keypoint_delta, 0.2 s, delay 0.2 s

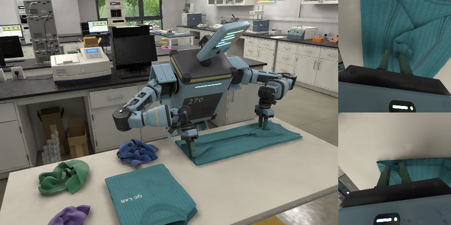R 95 688 1152, 16 91 -39, -34 42 84, 26. L 534 682 1438, 0 100 0, 38 1 -93, 26. Base. Camera 1516, -1 37 93, 100 3 0

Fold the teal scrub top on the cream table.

R497489507488517527487505531 L498484505501500501501500501 B500500500
